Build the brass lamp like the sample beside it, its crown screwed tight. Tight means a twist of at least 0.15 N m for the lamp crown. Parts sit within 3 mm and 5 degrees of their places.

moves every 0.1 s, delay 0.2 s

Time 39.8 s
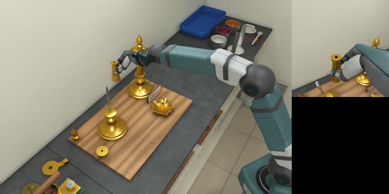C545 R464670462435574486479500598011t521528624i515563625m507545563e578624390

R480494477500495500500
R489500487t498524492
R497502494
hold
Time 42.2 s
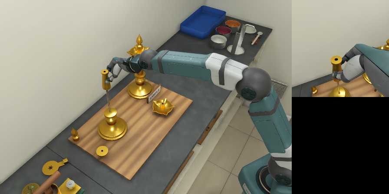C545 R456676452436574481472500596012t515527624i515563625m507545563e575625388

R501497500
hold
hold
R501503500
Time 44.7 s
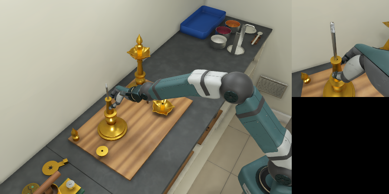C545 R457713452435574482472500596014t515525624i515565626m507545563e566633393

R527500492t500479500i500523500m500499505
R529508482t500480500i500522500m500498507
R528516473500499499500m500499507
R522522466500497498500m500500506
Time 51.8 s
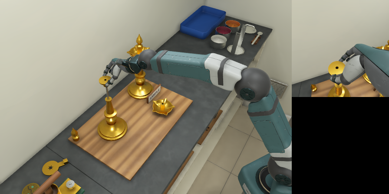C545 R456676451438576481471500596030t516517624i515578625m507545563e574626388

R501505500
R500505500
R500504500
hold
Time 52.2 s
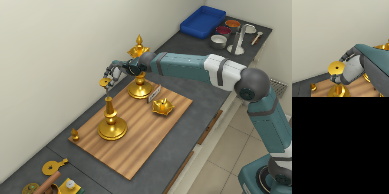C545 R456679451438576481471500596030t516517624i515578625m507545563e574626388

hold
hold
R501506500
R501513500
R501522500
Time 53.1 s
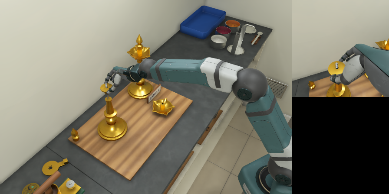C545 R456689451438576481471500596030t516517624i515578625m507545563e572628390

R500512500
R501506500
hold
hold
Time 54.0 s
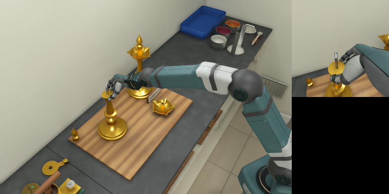C545 R457697451438576481471500596031t516516624i515578625m507545563e571629391

R521497506500503500500t500495500i500505500
R534501511500505500500t499487500i499512500m500499505
R543508516500506500500t499490500i500509500m500499506
R548516518500507500500t499494500m500500506
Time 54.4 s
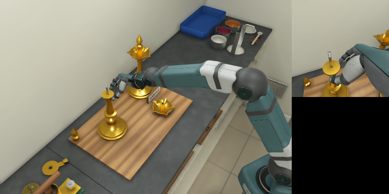C545 R465696454437576483474500597040t516509625i515585626m507545564e575625390

R548521519500507499500t499499500m500500506
R548523519500507499500m500499505
R547524519500508499500t500501500
R547524519500508499500m500500502
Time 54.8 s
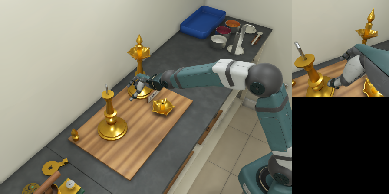C545 R484704462436576490485500599048t515503625i515590626m507544572e583622390

R547524519500508499500
R547525520500508499500
R547525519500509499500
R547525519500509499500
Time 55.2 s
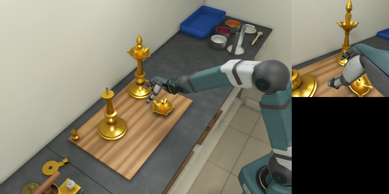C545 R504714470436576498496500600048t515504625i515590626m507544574e588621392

R547525519500509499500
R547526520500509499500
R544526519500509500500
R533523515500507500500
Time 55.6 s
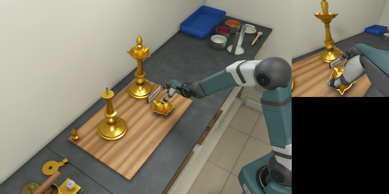C545 R523725478436577506509500600048t515504625i515590626m507544574e591622397

R520518510500504500500
R510510506
hold
hold
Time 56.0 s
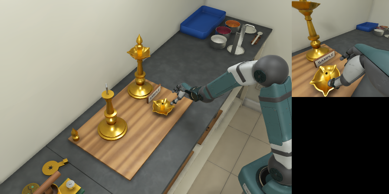C545 R532733483437577510516500599048t515504625i515590626m507544574e591625403

R501500500500500500500
R500501500t500504500i500496500
R497504500
R494507501500499500500t500504500i500495500
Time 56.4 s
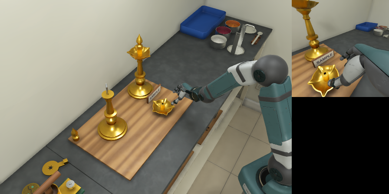C545 R533733483437577510516500599046t515505625i516589626m507544574e591625403

R491511501500498500500t500504500i500495500
R490512501i500495500
R489513501500498500500t500503500i500495500
R489514501t500503500i499495500
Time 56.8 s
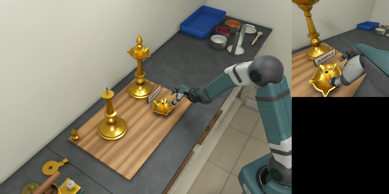C545 R529737483437577509514500599038t515510625i516582626m507544574e589627406

R489514501500498500500t500503500i499495500
R489513502t500503500i500495500
R490512501500498500500t500504500i500494500
R491511501t500504500i500494500
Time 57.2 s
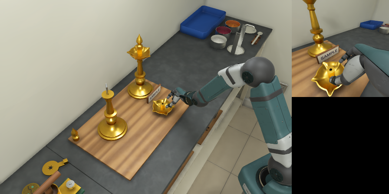C545 R524743484437577507512500599031t515514625i515576626m507544574e585632409

R492510500t500504500i500494500
R493509500500499500500t500504500i500494500
R494506501t500505500i500494500
R496504501t500505500i500494500
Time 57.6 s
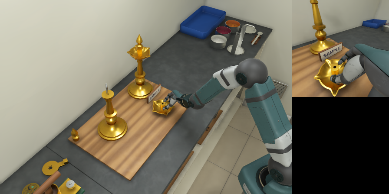C545 R521747484437577506510500599024t515518625i515569626m507544574e582635412

R498503500t500505500i500494500
Rt500505500
Rt500505500i500499500
Rt500505500i500499499
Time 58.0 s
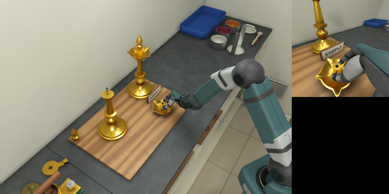C545 R520748484436577506510500600015t515524625i515564626m507544574e581636413

R500500499500500500500t500506500
Rt500506500
Rt500504499i501493499
Rt501513496i503483495m500500497
Rt502522492i504474491
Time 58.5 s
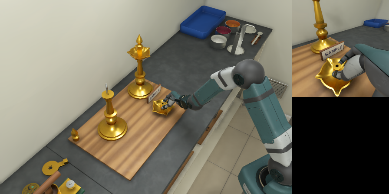C545 R520748484436577506510500600010t515529624i515563626m507544573e581636413

Rt503525491i505473489m500500497
Rt503526490i505473489m500500497
Rm500500497
Rm500500497
R500498500m500500497
R499490498
R498478494500499500500m500500497
R497463487501498500500
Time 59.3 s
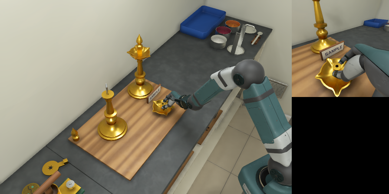C545 R520748484437577506510500600009t515530624i515563626m507544567e581635412

R496451479500497500500m500500497
R494447474500496500500
R493447472500496500500
R491448472500495500500
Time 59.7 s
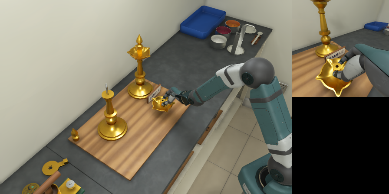C545 R519732478436577504507500600009t514530624i515563626m507544564e587624400

R488447472500495500500
R485447474500495500500
R481448477500494500500
R476448482500494500500
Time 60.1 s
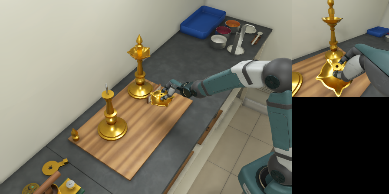C545 R514709465436577499499500600009t514530624i515563626m507544563e596616385

R471449486500494500500
R465452491500494501500t505526491m500501499
R460456496500494501500
R455461497500494500500
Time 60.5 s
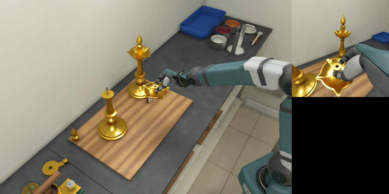C545 R505690460437577495491500600009t514530624i515563626m507544563e599613378

R451466495500494500500
R448472493500493501500
R447476491500493501500
R448482490500493501500
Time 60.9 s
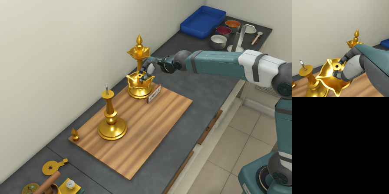C545 R486675458438577489482500598010t515529624i515563626m507545562e591616382

R452487490500494501500
R459492490500495501500
R466496491500496501500
R477499492500497501500t505526490
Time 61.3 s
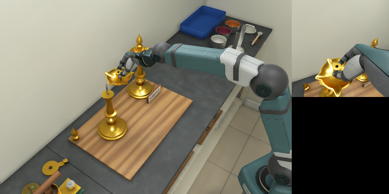C545 R465669454439577483473500596010t515529624i515563626m507545562e579622387

R486500494
R494499496500499501500
hold
R501497500
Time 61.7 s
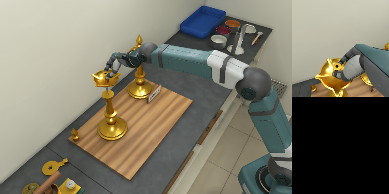C545 R456670451440577480470501595009t515529624i515563626m507545562e574626388

hold
hold
hold
R501500500
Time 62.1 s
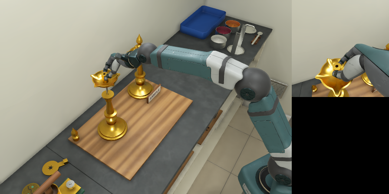C545 R456670451439577480470500595009t515530624i515563626m507545562e574625388

R501502500
R501503500
R501504500
R501504500
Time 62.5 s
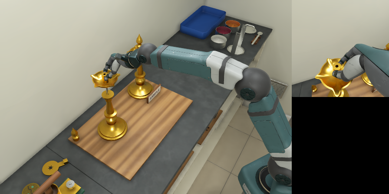C545 R456671451439577480470500595009t515530624i515563626m507545562e574626388

R501504500
R501504500
R501504500
R501504500
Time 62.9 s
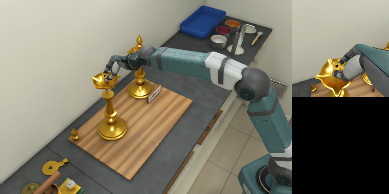C545 R456673452439577481470500595009t516530624i515563626m507545562e574626388

R501504499
R501504499
R501504499
R501504500
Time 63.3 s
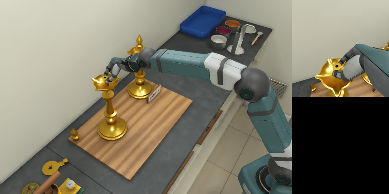C545 R456676452439577481470500595009t516530624i515563626m507545562e574626388

R501504500
hold
hold
hold
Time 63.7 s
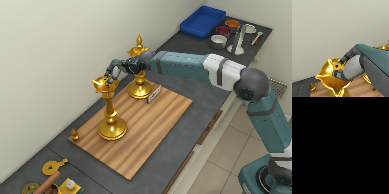C545 R456678452439577481470500595009t516530624i515563626m507545562e574626389

R501505500
R501512500
R501517500
R501517499
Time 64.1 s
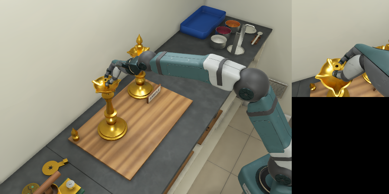C545 R456680452439577481470500595009t516530624i515563626m507545562e573626389

R501515499
R501510500
R501504500
hold
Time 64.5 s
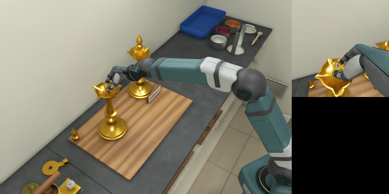C545 R456687452439577481470500595009t516530624i515563626m507545562e572627389

R501500499500500500500
hold
R500501500t503520494i503480493
R500501500t501507498i501493498
R503500501t500499500i500501500
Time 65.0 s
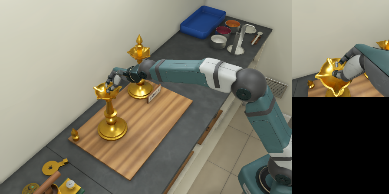C545 R456688451439577481470500595009t516530624i516563626m507545562e572627389

R511497503500501500500t500497500i500503500
R522493505500503500500t500495500i500505500
R536490507500504500500t499485499i500516499m500499505
R544492507500505500500t499486500i500515500m500498507
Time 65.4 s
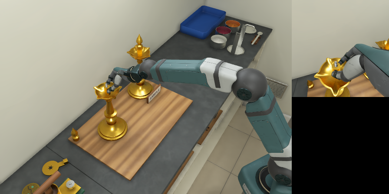C545 R459687452439577482471500596013t516527625i516565626m507545562e575625389

R543500503500505500500t499491500i500510500m499499508
R537509496m499500506
R529523485m500500505
R523533476m500500503
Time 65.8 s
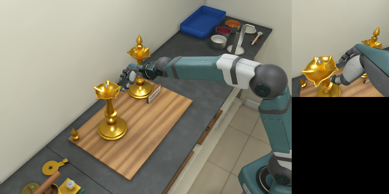C545 R476685454437576486477499597033t515513624i515580626m506543570e586618384

R515536466499497500500
R506533458499495500500
R498529453500493500500
R492527451500492501500
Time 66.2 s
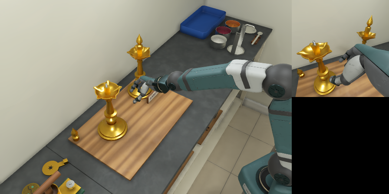C545 R485698443437576484475500597034t515513624i515580626m506543574e590616380

R485525454499491501500
R478524458499491500500
R468525469499492500500
R459526480499494501500
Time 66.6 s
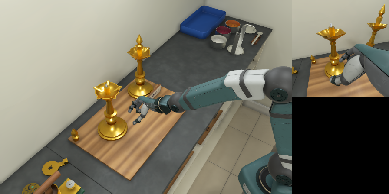C545 R480711422439576476463500593034t515513624i515580626m506544574e586617378

R453526491499496501500
R450525500500497501500
R449523508500498501500
R450522514
